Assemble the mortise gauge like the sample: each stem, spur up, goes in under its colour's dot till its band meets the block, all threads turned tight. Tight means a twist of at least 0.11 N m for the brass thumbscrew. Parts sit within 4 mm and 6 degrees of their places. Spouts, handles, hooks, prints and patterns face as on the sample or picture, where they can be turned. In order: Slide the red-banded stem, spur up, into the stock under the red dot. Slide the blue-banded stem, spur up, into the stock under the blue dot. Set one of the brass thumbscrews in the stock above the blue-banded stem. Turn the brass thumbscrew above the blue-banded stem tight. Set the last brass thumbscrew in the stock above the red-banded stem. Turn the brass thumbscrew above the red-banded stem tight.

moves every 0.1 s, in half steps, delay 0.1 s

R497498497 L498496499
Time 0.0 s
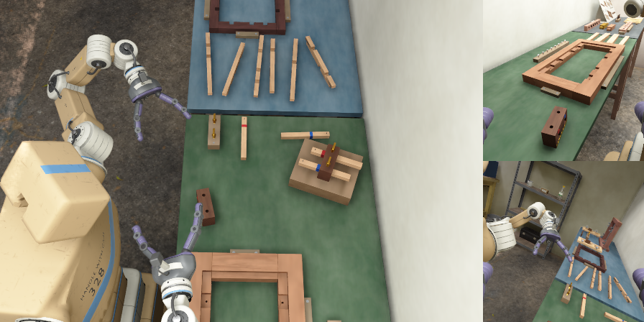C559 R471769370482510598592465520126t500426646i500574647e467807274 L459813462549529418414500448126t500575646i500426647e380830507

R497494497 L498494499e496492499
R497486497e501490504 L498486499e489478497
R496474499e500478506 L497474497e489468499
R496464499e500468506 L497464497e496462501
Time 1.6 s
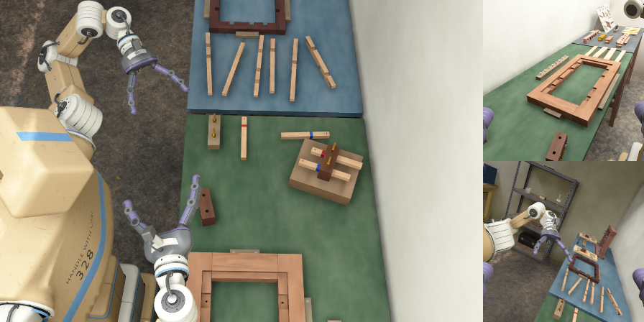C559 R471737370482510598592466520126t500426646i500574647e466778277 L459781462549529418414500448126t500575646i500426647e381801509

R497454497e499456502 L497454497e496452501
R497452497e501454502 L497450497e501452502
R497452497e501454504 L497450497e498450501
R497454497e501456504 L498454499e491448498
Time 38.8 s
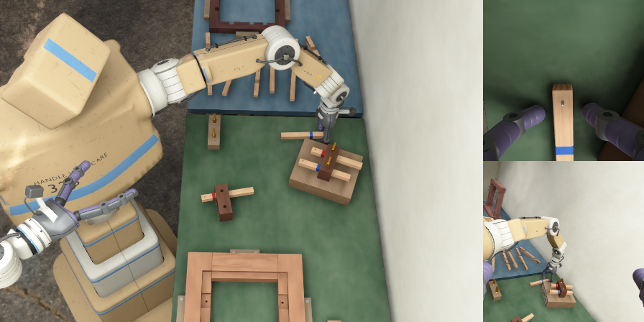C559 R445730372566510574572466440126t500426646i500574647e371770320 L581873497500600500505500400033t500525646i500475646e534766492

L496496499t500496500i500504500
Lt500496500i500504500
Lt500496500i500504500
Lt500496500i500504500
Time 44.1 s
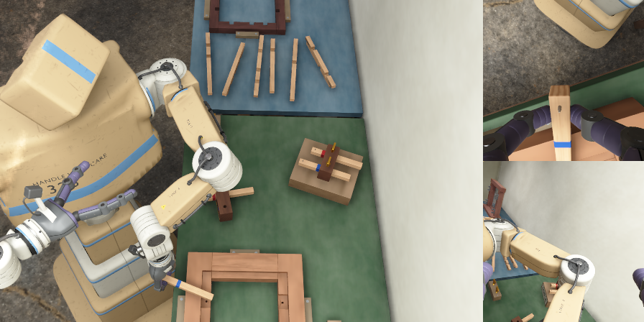C559 R445730372566510574572466440126t500426646i500574647e371769320 L463857369502600499533500594010t500511644i500485645e497763401

L501496504499500498500
L502498508496502493500
L502498514490508486500
L504496520483514480500
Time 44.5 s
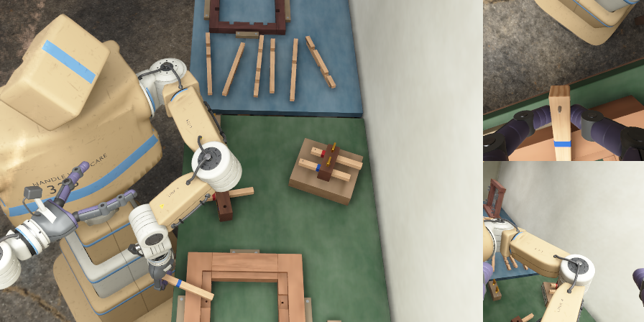C559 R445730372566510574572466440126t500426646i500574647e371769320 L463857370507600496535502594010t500511644i500485645e496762401

L504496522482516476500e470480490
L504498520485512479500e465476490
L504498513489508485500e475482493
L502498508e489492497
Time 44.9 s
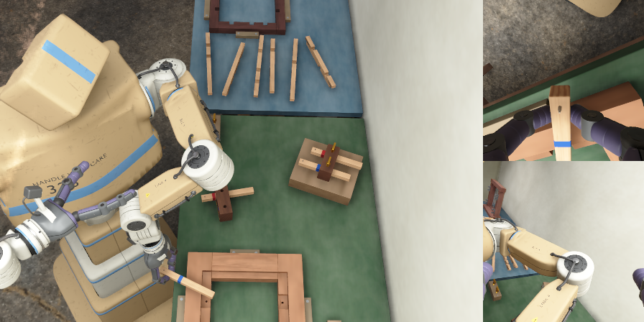C559 R445730372566510574572465440126t500426646i500574647e371769320 L464857373520597483544506589010t500511644i500485645e490758399

hold
L501498504
hold
hold
hold
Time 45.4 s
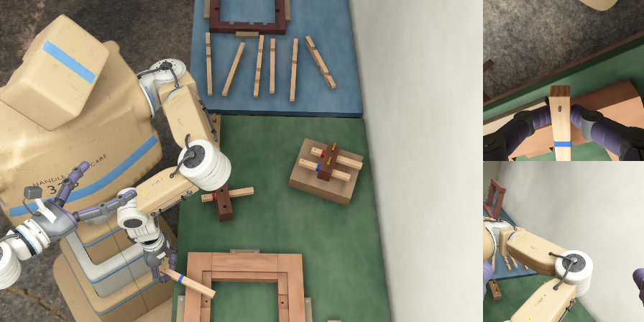C559 R445730372566510574572466440126t500426646i500574647e371769320 L465857373521596483544506589010t500511644i500485645e490758399

L501496504
L502496506
hold
L501498504
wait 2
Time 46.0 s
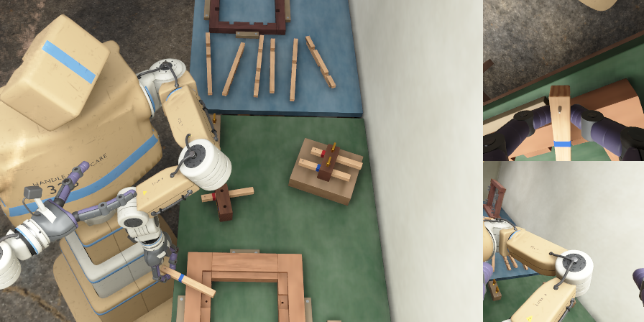C559 R445730372566510574572466440126t500426646i500574647e371769320 L465857373521596483544506589010t500511644i500485645e490758399

R499492504e500494500 L501490502e515520502
R499478504e502482501 L501478502e530540503
R502468506e502470501 L501470504e529538506
R502470506e501472502 L501472504e515514502
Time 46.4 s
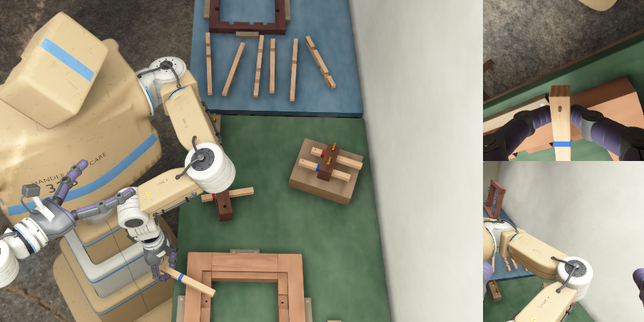C559 R445726372566510574572465440126t500426646i500574647e372766320 L465853373521596483544506589010t500511644i500485645e494763400

L499482504e504498501
R499494502
hold
hold
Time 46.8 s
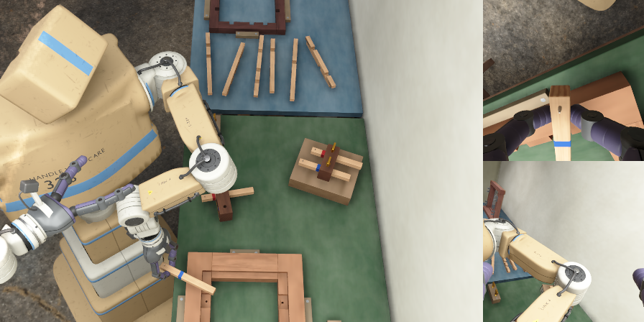C559 R445725372566510574572466440126t500426646i500574647e372764320 L465851373521596483544506589010t500511644i500485645e495763400

L501498502
hold
B499499506
B496496517
Lt500472483 B493493529
B490491542
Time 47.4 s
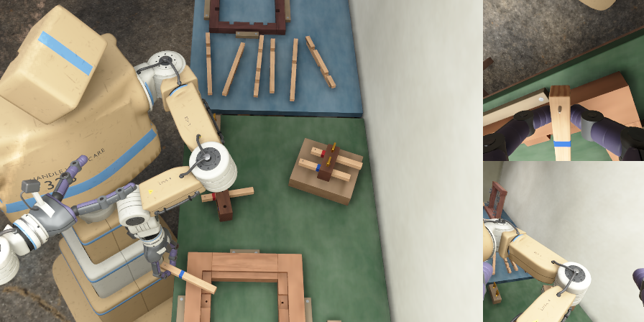C559 R446725372565510576574466442126t500426646i500574647e373764319 L466851374521596484542506590010t500511644i500485645e494763402

B488488553
B487486562
B485483570
B483482576
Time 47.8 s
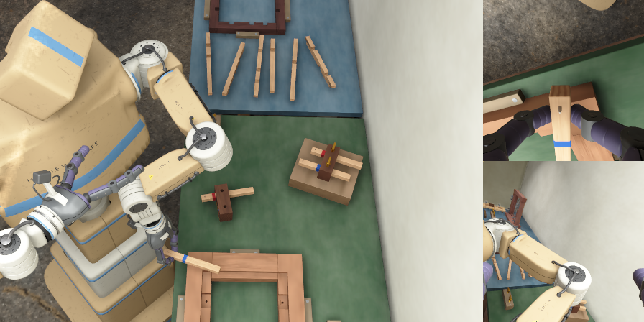C559 R447724382551510586582465455126t500426646i500574647e387764317 L467851387524596487526506596010t500511644i500485645e490763421

B483482579
B483482578
B483482577
B484483573
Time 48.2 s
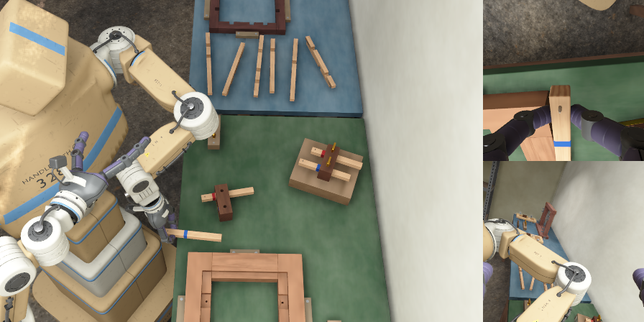C559 R447724394530510595591466475126t500426646i500574647e403764317 L465851404526596493504506600010t500511644i500485645e480763443

B486484567
B487487557
B489489549
R497498505 B492492537
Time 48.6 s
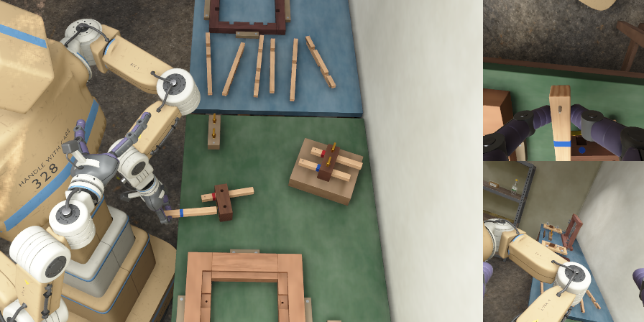C559 R446724403514510599593466491126t500426646i500574647e413764319 L461851415527596498487506599010t500511644i500485645e471763454

B495494524
B497497511
hold
hold
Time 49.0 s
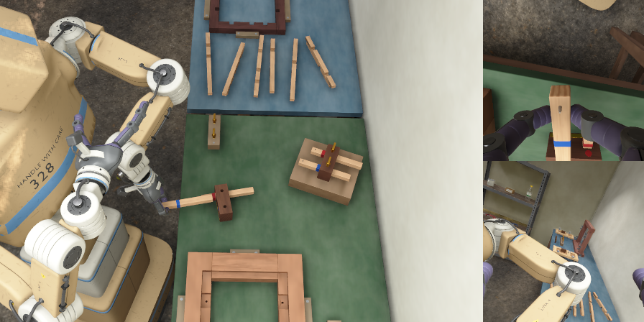C559 R444725407506510599594466498126t500426646i500574647e419764321 L459851420527596500479506598010t500511644i500485645e466763460

hold
L498508501
L497520497500502500500e496504493
L498534494500504500500e493502485
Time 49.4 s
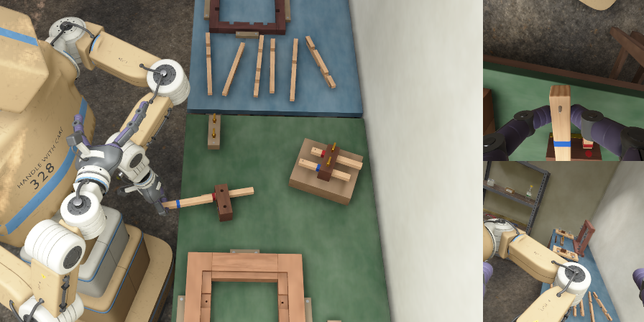C559 R444725407506510599594466498126t500426646i500574647e419764321 L459853420527596500479506598010t500511644i500485645e465764459

L500544492e492510486
L500540492498502499500e495512489
L498528494e495506491
L498512499500502500500
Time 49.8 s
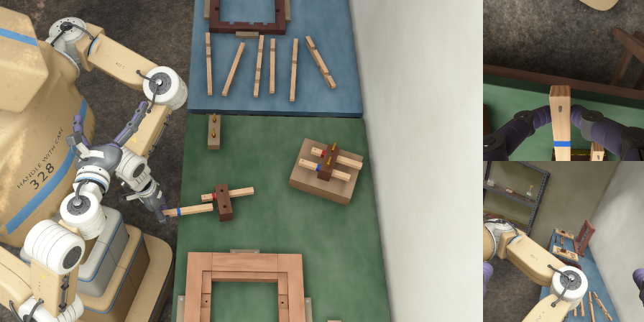C559 R444725407506510599594466498126t500426646i500574647e419764321 L459861418527596499481506598010t500511644i500485645e463765456

L497502503500502500500
hold
hold
L499502502
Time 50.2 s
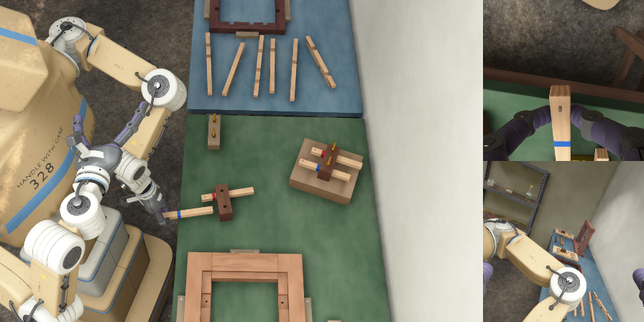C559 R444725407506510599594466498126t500426646i500574647e419764321 L459862418527596499482506598010t500511644i500485645e463765455

L500510500500498500500t500473484
L500522500501496498500i500544469
L502528501503496497500
L507524502t500474485i500543470
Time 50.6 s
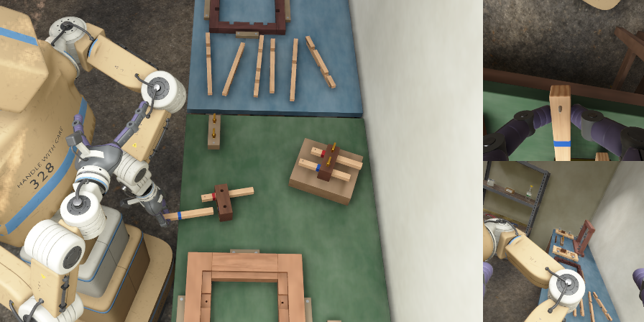C559 R444725407506510599594466498126t500426646i500574647e419764321 L460866418528596500481506598010t500512644i500485645e462769454

L511516503501498498500
L512506505
L507500504
hold
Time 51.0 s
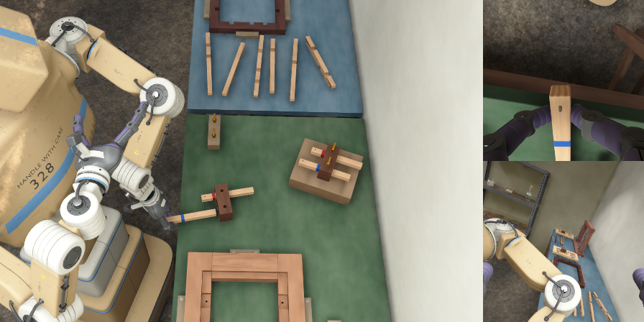C559 R444725407506510599594466498126t500426646i500574647e419764321 L462869418529596502480505598010t500512644i500485645e462771454

hold
L499498502
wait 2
L501496504
L503498503
L506498505
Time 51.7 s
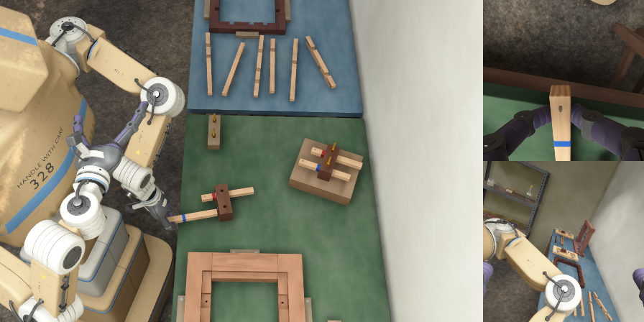C559 R444725407506510599594466498126t500426646i500574647e419764321 L463869418529596501480505598010t500512644i500485645e462771454

L510498505
L514498506
L516498506
L521498506
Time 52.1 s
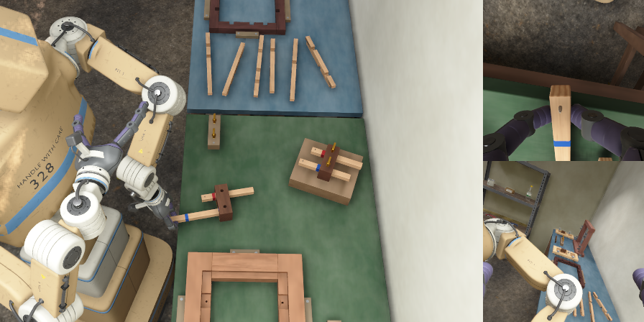C559 R444725407506510599594466498126t500426646i500574647e419764321 L465870418529596501480505598010t500512644i500485645e463770456

L523496508
L519496507
L512498505
L505498503
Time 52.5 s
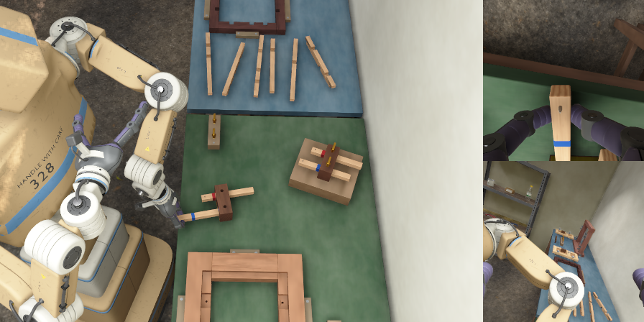C559 R444725407506510599594466498126t500426646i500574647e419764321 L470870419529596501480505598010t500512644i500485645e464770458

hold
hold
L497498503
hold
hold
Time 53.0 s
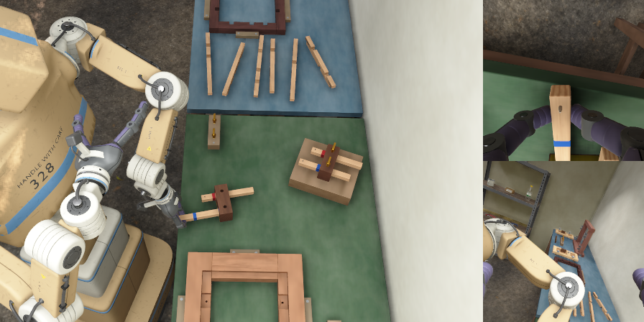C559 R444725407506510599594466498126t500426646i500574647e419764321 L470870419529596501480505598010t500512644i500485645e464770458

L503498503t500476488i500540474
L507498504t500478489i500538476
L519496507t500479489i500537477
L528496508t500479489i500536478
